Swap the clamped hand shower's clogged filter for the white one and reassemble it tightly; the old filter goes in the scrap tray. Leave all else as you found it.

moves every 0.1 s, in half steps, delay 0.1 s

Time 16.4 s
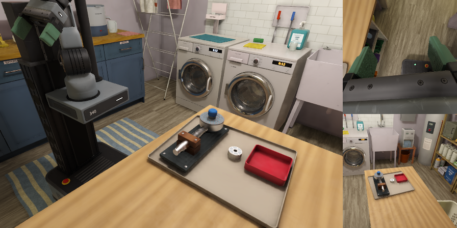C531 R402528400469567432406490534094e376498507

hold
B504500500
B514500500
B528500500
B541500500
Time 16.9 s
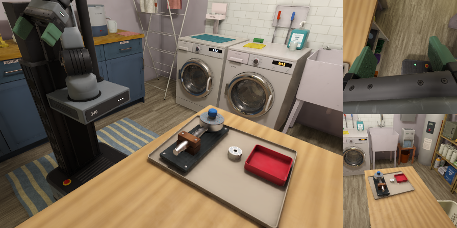C531 R405528398469567432406491534094e378498505

B551500500
B557500500
B559500500
B558500500
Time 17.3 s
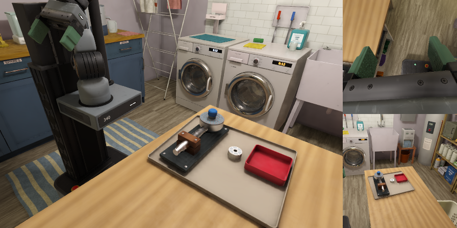C531 R425528386469567432406490534094e396498494

B553500500
B545500500
B533500500
B520500500
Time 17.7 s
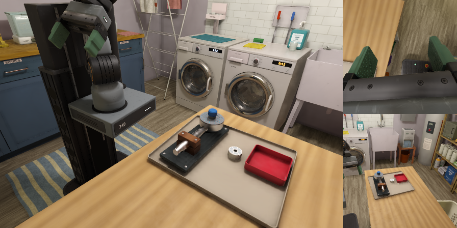C531 R443528374469567432406490534094e415498481

hold
hold
hold
hold
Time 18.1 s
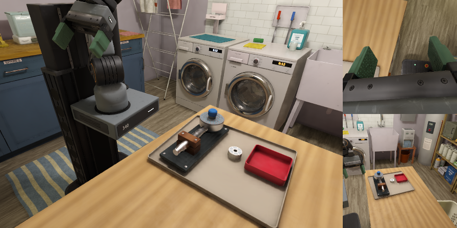C531 R446528372469567432406490534094e420498479

R517508504497508485500
R535518513495518465500
R559530520491530444500
R575538525490540427500
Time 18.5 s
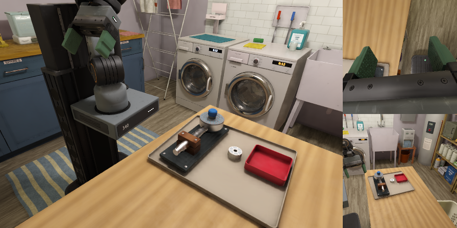C531 R451531374475570433410508543094e418498478

R587544529494548418500
R592546533503552414500
R596548534507556415500
R596548534512560419500
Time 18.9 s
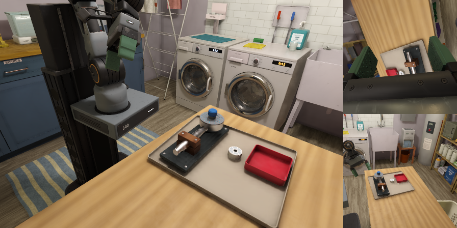C531 R470541381496577437452554569094e414497473

R596548534518564421500
R593548535521566424500
R593548535522568428500
R593548535529572433500
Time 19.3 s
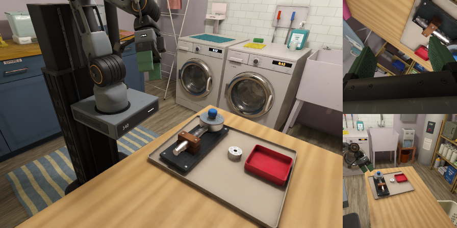C531 R490551388513582445525551582094e416494464

R592546536535574441500
R589546536542578449462
R586548534544582459500
R584548533546584468500
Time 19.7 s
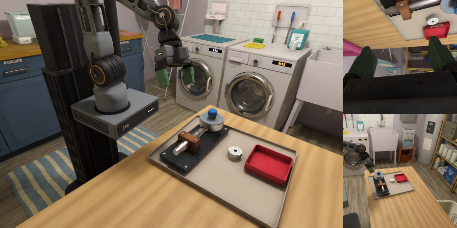C531 R510561396519589458582509557094e427490454

R583546534546588475500
R580546534544590481500
R580546534541592487500
R579544533538594495500
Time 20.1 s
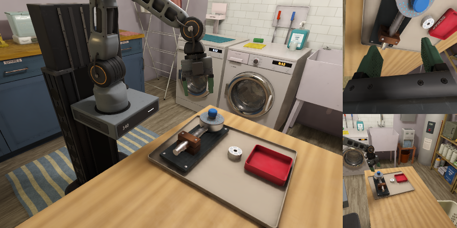C531 R528571404513597479599485492066e447490444

R574542529533592501500
R568538527526584506500
R552530522518566507500
R534520515512546504500
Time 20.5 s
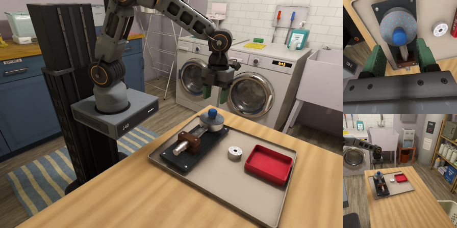C531 R542578410503600494576494435056e467497438

R515510507507524501500
R504502501
hold
R500500500
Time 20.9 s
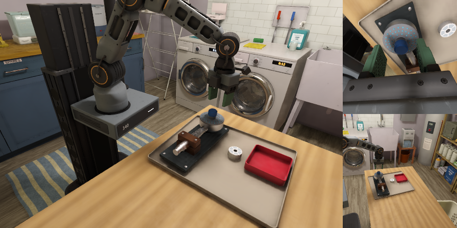C531 R546581412500600500560500420056e473500436

hold
R498502499500504500500
R495502496500512500500
R489504494500520500500
R488506493500526500500
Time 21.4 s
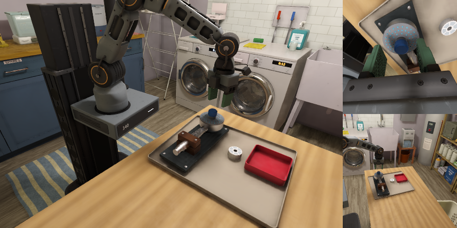C531 R546581412500600500555500417056e472499436

R488508493500530500500
R488508493500532500500
R488508493500532500500
R488512493500530500500
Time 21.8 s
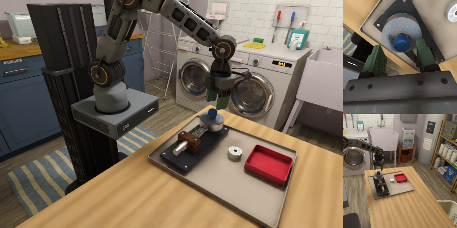C531 R543583410500600500534500406056e471499436

R491522492500522500500
R494530495500514500500
R496534499
R497530500
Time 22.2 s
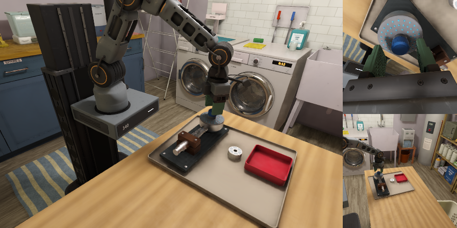C531 R541588409500600500520500402056e472499435

R500518500
R500506500
hold
hold
R500500500500500500470
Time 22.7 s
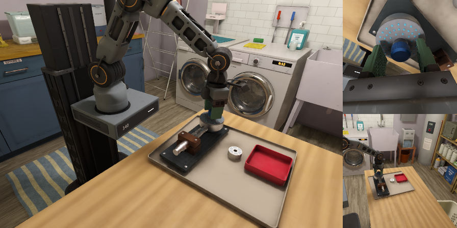C531 R541592409500600500520500402056e473500434

hold
hold
hold
hold
hold
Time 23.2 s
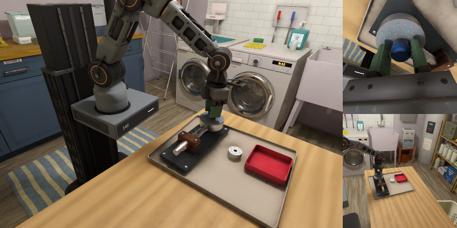C531 R541592409500600500520500402035e473500434

hold
hold
R500500500500492500492
R500500500500456500500
R500500500500418500500
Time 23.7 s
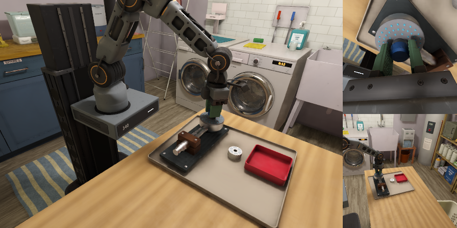C531 R541592409500600500522500403031e473500434

R500500500500400500500
R500498500500398500500
R499498502499398502504
R499498502499396502500
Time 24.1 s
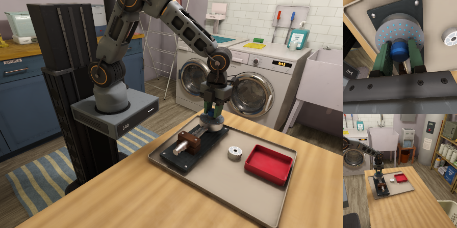C531 R541592409500600500579500439031e473500434

R499498502499396502500
R500498500499398502500
R500498500499398502500
R500498500499396502500
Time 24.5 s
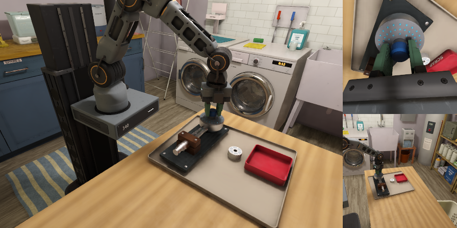C531 R541592409500600501599499513031e473500434

R500498500499396502500
R500498500497398500500
R500498500497396500500
R500498500497396500500
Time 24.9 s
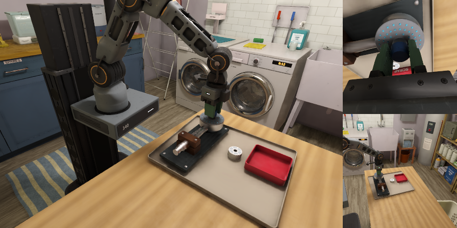C531 R541592409500600501561499579031e473500434

R500498500497398500500
R500498500497398500500
R500498500497396500500
R500498500496396499500
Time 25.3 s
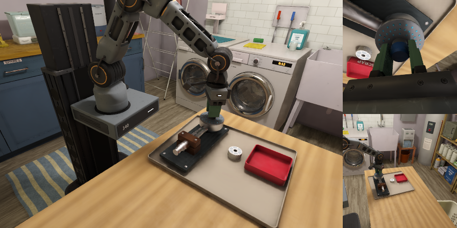C531 R541592409500600502487498599031e473500434

R500498500496398499500
R500498500496398499500
R500498500497396497500
R500498500498396499500
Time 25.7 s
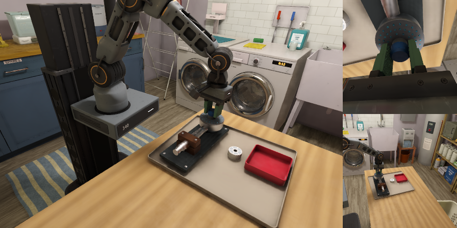C531 R541592409499600501427499568031e473500434

R500498500498398499500
R500498500498398499500
R500498500498396499500
R500498500498396499500
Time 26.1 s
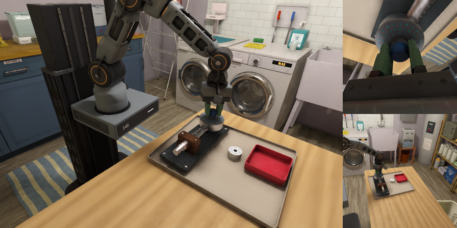C531 R541592409499600500401499486031e473500434

R500498500498398499500
R500498500500404500510
R500498500500440500508
hold
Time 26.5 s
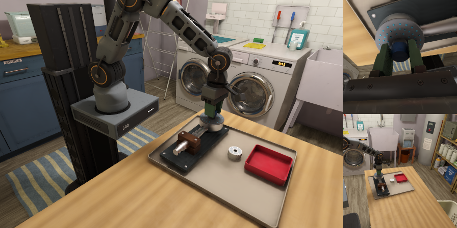C531 R541592409499600500438500421031e473500434

hold
R500502500500500500500
hold
hold
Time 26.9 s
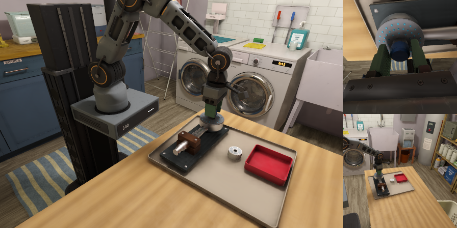C531 R541591409500600500445500416039e473500434

hold
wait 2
R500498500500546500500
R500498500501592498500
R500500500501608498500
